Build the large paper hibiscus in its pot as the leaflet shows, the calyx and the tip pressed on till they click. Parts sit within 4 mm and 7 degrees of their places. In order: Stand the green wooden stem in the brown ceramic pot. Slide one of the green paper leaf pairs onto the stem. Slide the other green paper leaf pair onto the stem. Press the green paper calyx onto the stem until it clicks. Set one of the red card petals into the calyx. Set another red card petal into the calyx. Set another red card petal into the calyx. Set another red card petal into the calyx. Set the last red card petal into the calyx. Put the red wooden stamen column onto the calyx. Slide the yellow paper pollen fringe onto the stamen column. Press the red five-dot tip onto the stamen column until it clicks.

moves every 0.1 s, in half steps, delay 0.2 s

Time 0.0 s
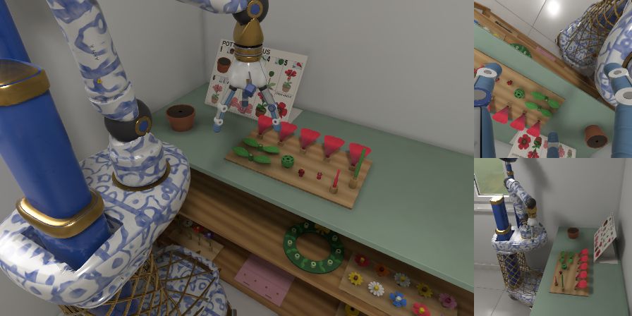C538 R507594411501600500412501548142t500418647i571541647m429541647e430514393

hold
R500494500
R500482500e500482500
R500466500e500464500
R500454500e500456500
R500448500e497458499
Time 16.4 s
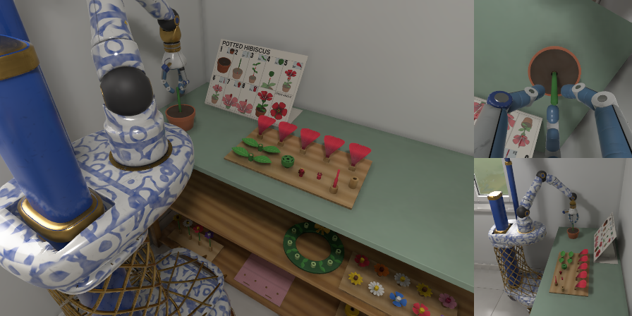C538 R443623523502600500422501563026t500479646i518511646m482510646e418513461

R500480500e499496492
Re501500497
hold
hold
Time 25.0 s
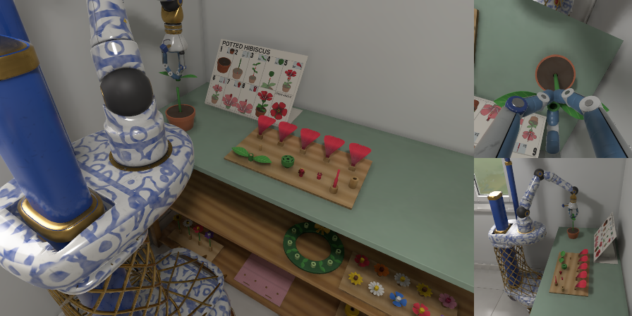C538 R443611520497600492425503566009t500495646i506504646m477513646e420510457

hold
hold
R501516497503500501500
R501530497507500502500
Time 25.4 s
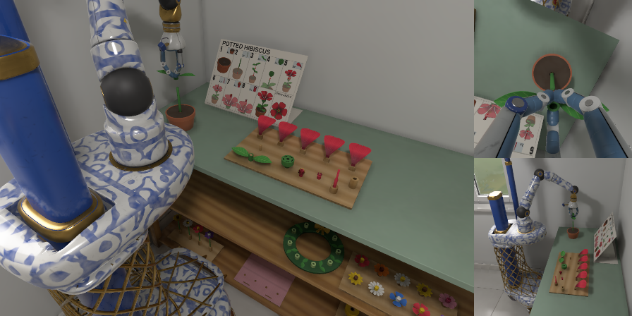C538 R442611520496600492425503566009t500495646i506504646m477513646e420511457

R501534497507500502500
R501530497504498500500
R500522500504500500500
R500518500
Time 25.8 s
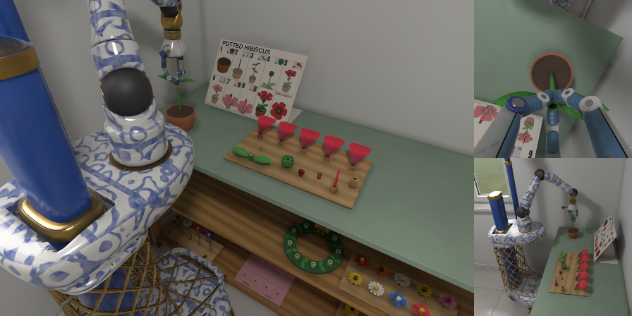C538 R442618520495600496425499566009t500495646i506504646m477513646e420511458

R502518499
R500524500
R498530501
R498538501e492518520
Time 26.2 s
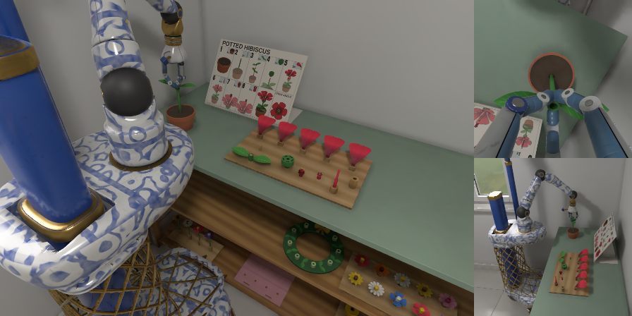C538 R442622520495600497425499566009t500495646i506504646m477513646e420513460

R502550499e493524526
R500560500
R501564502
R500562500
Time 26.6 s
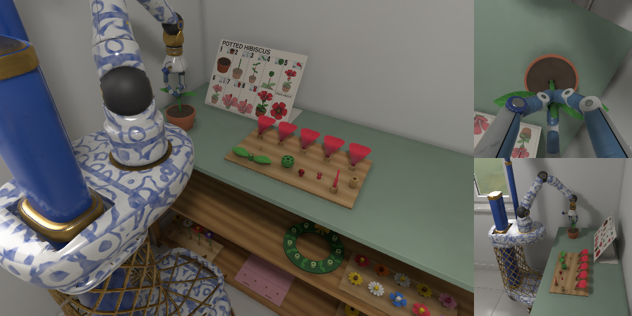C538 R442633520495600497425499566009t500495646i506504646m477513646e419518466

R500552500
R502538499
R500520500
R500506500
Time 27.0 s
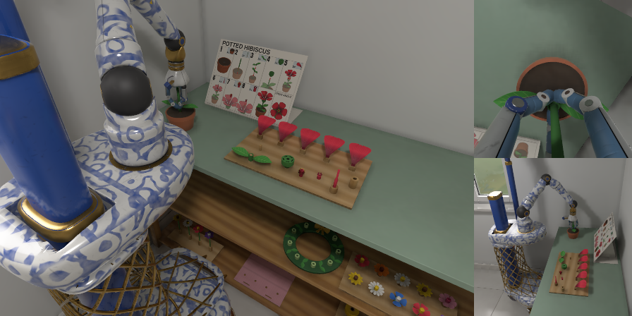C538 R442645520495600497425499566009t500495646i506504646m477513646e421524471

R499500498
hold
Rt500502499i498500499m504498499
Rt500501500i499500500m501499500
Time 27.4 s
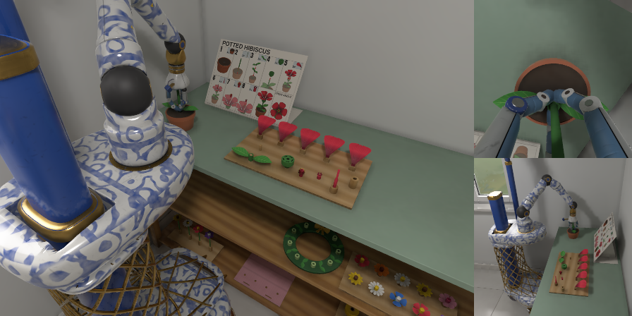C538 R442646520495600497425498566009t500495646i506504646m478513646e421524472

Rt500499500i501500500m499500500
Rt500499500i501501500m499501500
Rt500498500i502501500m499501500
Rt500497500i502501500m498501500
Rt500493500i506503500m495503500
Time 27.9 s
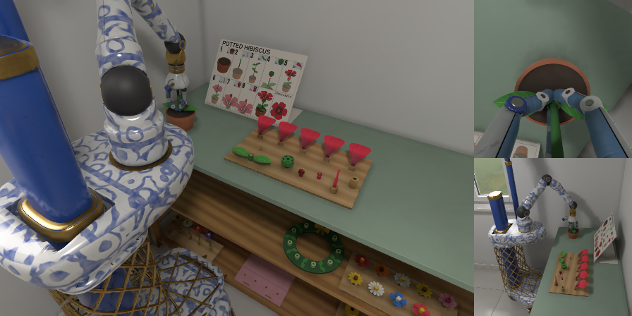C538 R442646520495600497425498566013t500493647i507505647m476514646e421524472

Rt500484500i513507500m490506500
Rt500482500i515508500m489507500
Rm493504500
Rm498501500
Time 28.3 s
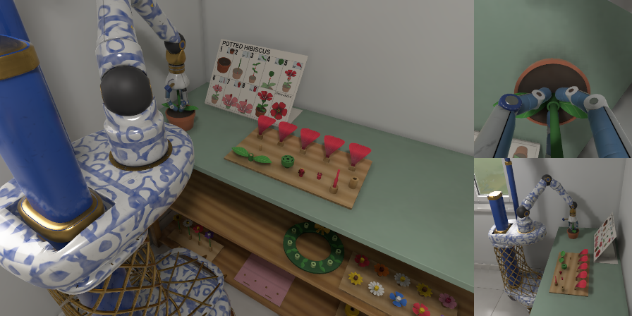C538 R442646520495600497425498566031t500482647i515509646m470517647e421524472

Rm501499500
Rm504497500
Rm509495500
Rt500502499i498499499m502499499
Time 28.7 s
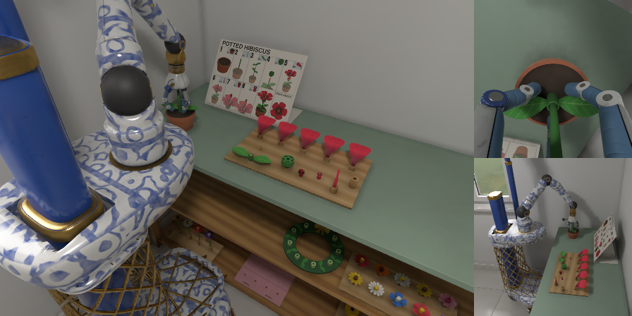C538 R442646520495600497425498566047t500472647i524514646m466520647e421524472

Rt500504499i495497499m503498499
R500498500t500499500i501500500m503498500
R500490500m503498501
R500478500m503498501
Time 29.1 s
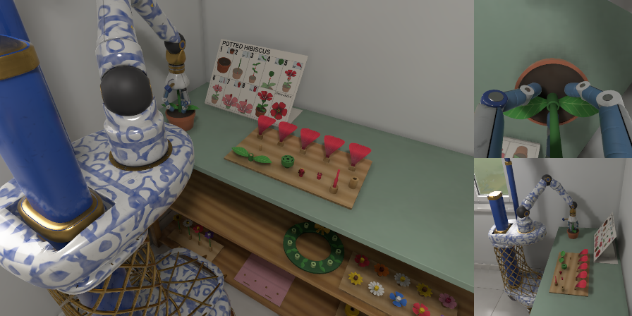C538 R442646520495600497425498566040t500475646i521512646m471517646e421524472

R500462500t500499500m503498500
R502450499e491478476
R502436499
R500428500m501500500
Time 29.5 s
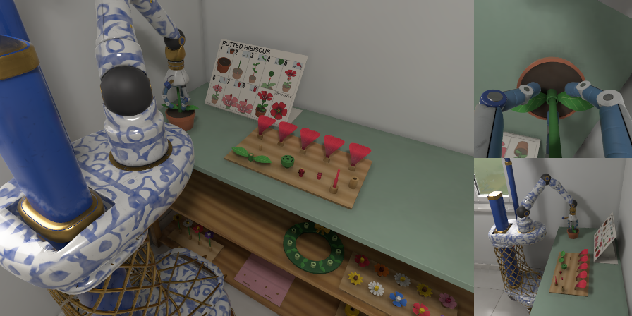C538 R442640520495600497425498566041t500472647i524514646m474514647e420520468

R500426500
R500432500
R500448500
R500466500
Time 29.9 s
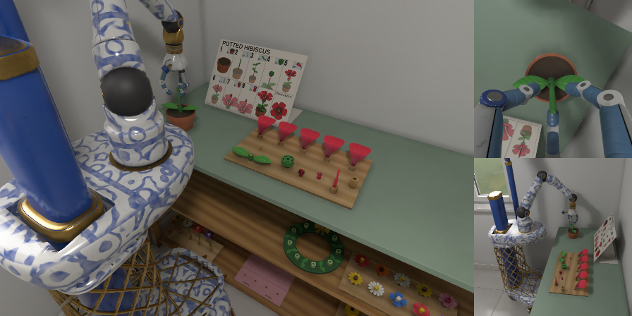C538 R442624520495600497425498566040t500472646i524514646m476514647e420512460

R500482500
R500494500
hold
hold
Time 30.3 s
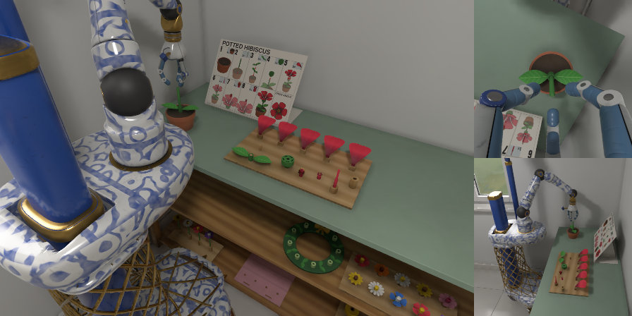C538 R442617520495600497425498566040t500472646i524514646m476514647e421511458

hold
hold
R515502488
R531506474499504498500e504492494
R546516457499508498500e508490493
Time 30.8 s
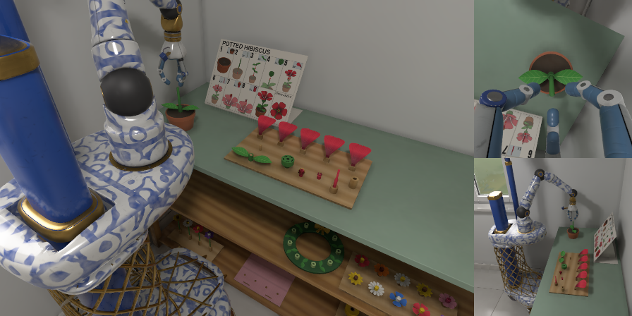C538 R443617520495600497425498566040t500472646i524514646m476514647e421511458

R557526447499508498500e519492495
R568534441499510498500e527494498
R573538437501510497500e532496501
R574538434501510497500e536498504
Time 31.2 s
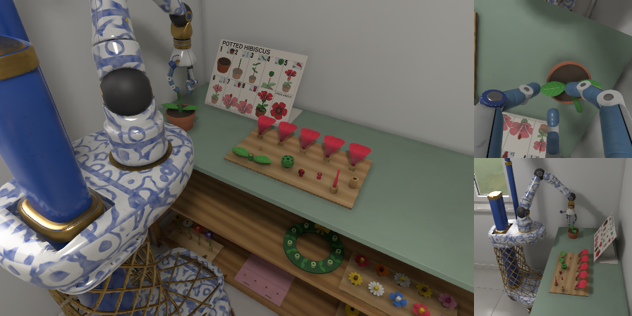C538 R454622510496600497429499570040t500472646i524514646m476514647e424509457

R574538434499512498500e538500509
R574540434499512498500e543504512
R574540436501510497500e547506512
R574538434501510497500
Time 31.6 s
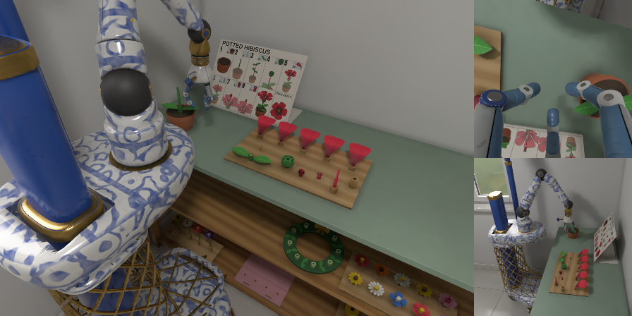C538 R473632494497600498436499577040t500472646i524514646m476514647e435509458

R574538434500512496500
R576538435500512496500
R574538436499510498500
R572538435499510498500e573522507
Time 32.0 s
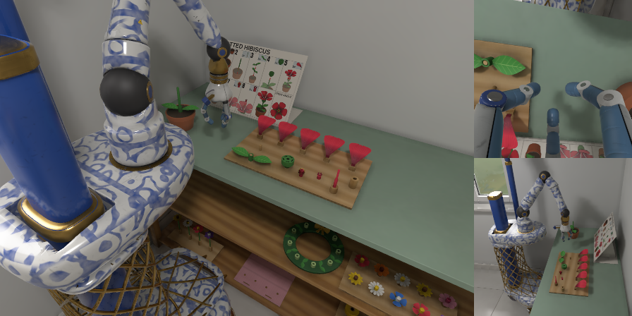C538 R490641479499600499443500582040t500472646i524514646m476514647e449511461

R573538437501512497500e573524501
R566534443501510497500
R558530449501508497500
R544522462501508497500
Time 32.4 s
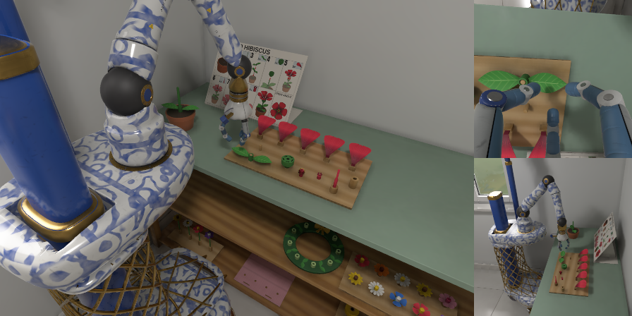C538 R505649466499600500449500586040t500472646i524514646m476514647e465516461

R528514477
R514506486499502498500
hold
hold
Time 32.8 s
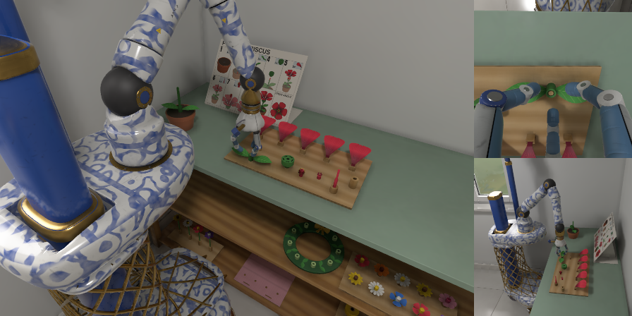C538 R513653459500600500453500588040t500472646i524514646m476514647e474519459

hold
R499516503
R499532503
R500534500
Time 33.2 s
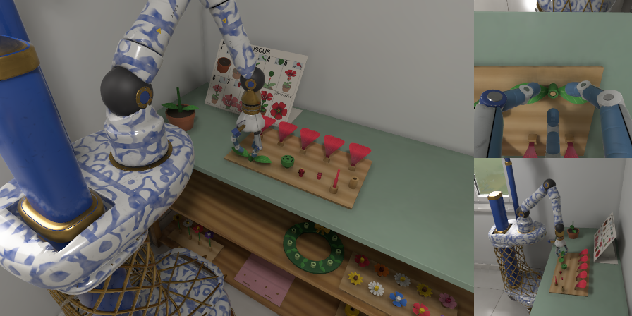C538 R513653459501600500453500588040t500472646i524514646m476514647e473519459

R502528499
R500516500
R500504500
hold
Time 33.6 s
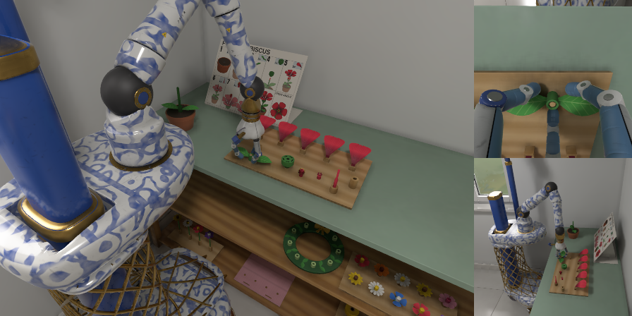C538 R513661459500600500453501588040t500472646i524514646m476514647e479523460

Rt500502500i498500500m502499500
Rt500505500i496498500m504497500
hold
Rt500505500i496498500m505497500
Rt500505500i496498500m500500499
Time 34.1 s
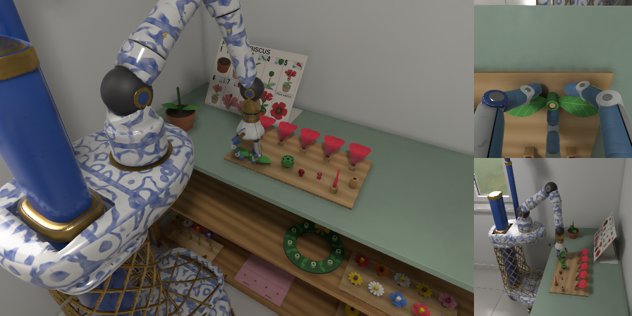C538 R512661460501600500453500588034t500476647i522512646m478513647e479523459

Rt500505500i496498500
Rt500505500i496498500m499501499
Rt500505500i496498500
Rt500505500i496498500
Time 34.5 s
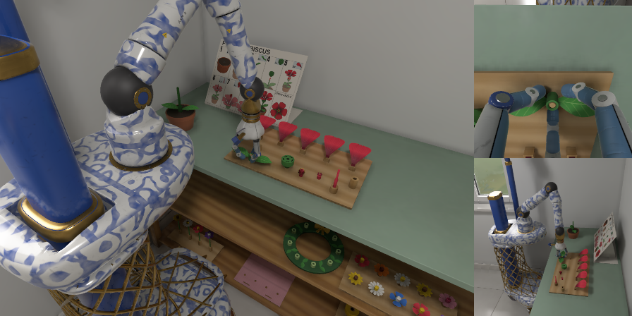C538 R512661460501600500453500588028t500481647i518510646m477513646e479523459

R500500500t500505500i496498500
Rt500505500i496498500
Rt500505500i496498500
Rt500505500i495498500
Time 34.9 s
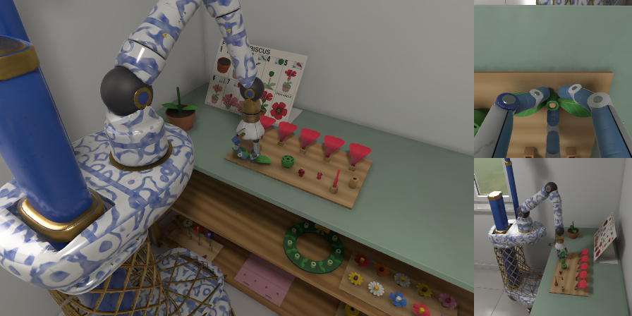C538 R512661460501600500453500588021t500487647i514507647m477513646e479523459

Rt500505500i495498500
Rt500505500i495498500
Rt500501500i495497500
Ri495497499
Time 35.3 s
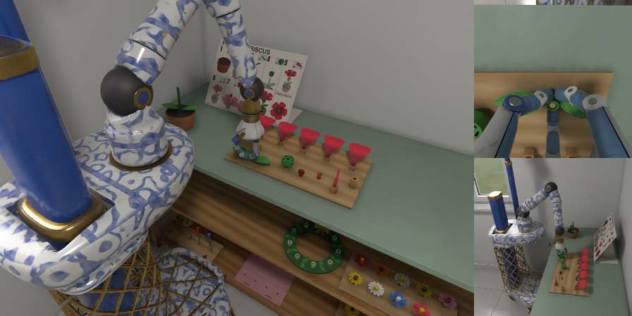C538 R512661460501600500453500588014t500492647i509506647m477513646e479523460

Rt500503498i498498498m502499499
Rt500506498i496498497m504498499
R500494500
R500488500t500505498
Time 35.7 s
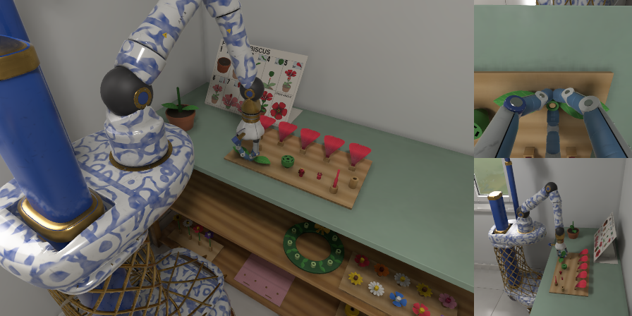C538 R512661460501600500453500588012t500493647i507504647m477513646e479523459

R500478500m503498499e482486503
R500468500e473480502
R500462500e471478496
R500466500e475480495
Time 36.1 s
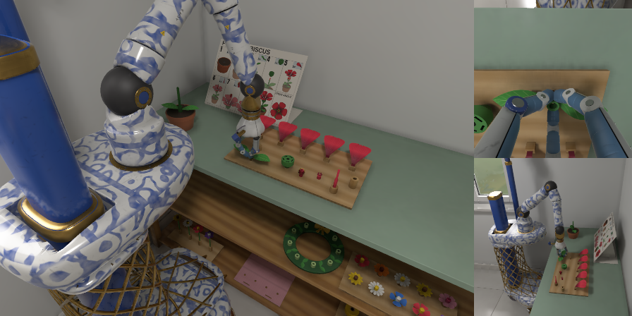C538 R512656460501600500453500588011t500494647i506505646m478513646e475520459

R500480500e484488497
Re494498500
R500500500
hold
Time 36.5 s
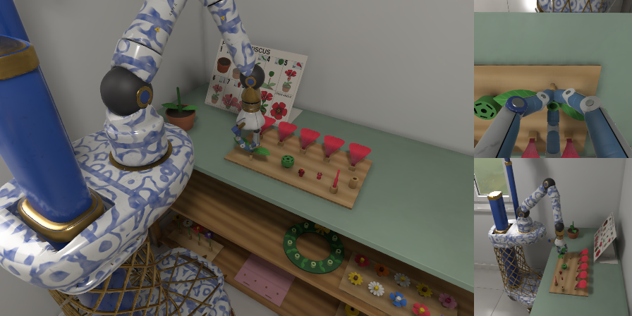C538 R513651460501600500453500588011t500494647i506505646m478513646e472517458

hold
hold
R485492512500506500500
R469482526500514500500
R452472543500522500500
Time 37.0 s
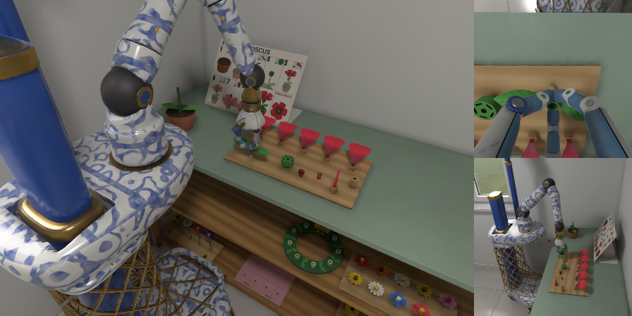C538 R512651460501600500453500588011t500494647i506505646m478513646e472518459

R439466555500530500500
R429462561500536500500e405482514
R426458566502536499500e401484509
R423458569502536499500t500504498m504497499
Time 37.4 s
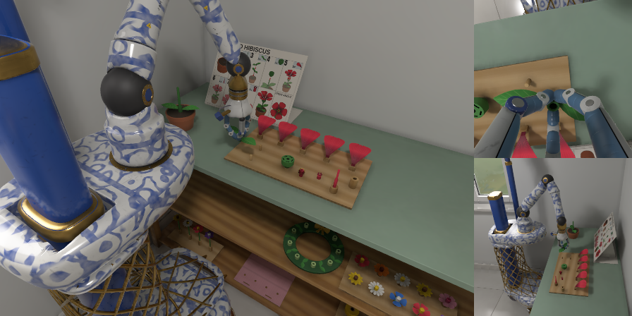C538 R498643472501600500475500597011t500494647i506505646m478513646e453513462

R423458567500538500500
R423458567500538500500
R423458569500538500500i496496497e417500488
R425458568501538502500e421504489
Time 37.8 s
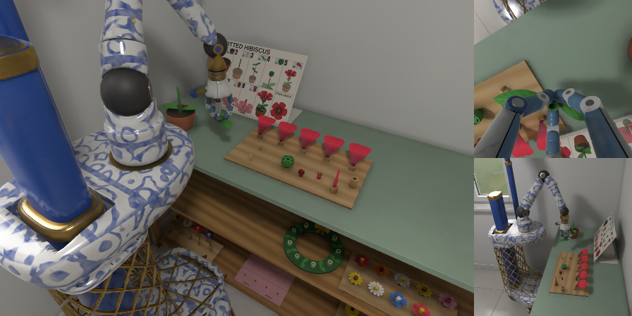C538 R483635485502600501500499600011t500494647i506505646m478513646e437510461

R425458568503536501500e427508487
R425458568502536499500
R423456569500538500500
R423456569501538502500
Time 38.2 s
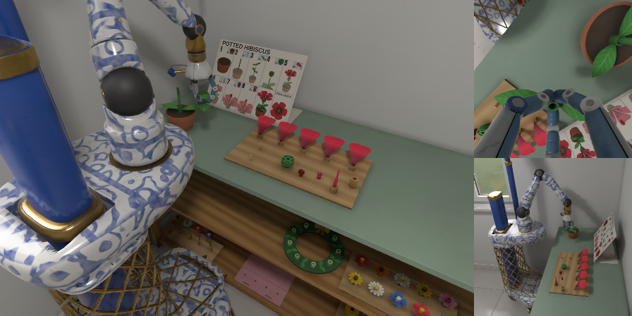C538 R464624502503600501531498595011t500494647i506505646m478513647e415512457

R427458568503536501500e450520497
R433462561502532499500
R440468556502528499500
R454474543501524502500
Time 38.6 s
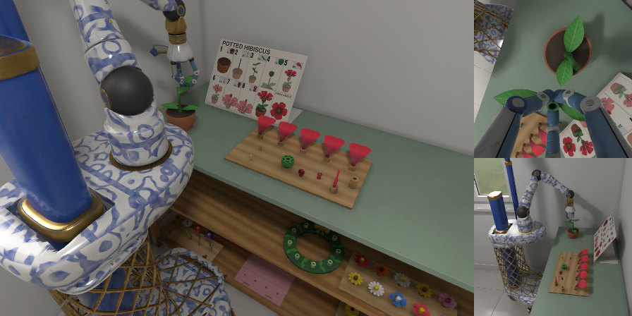C538 R447615516503600501556497583011t500494647i506505646m478513647e404516456

R470484528501516502500
R486492514i497497498m503498498
hold
hold
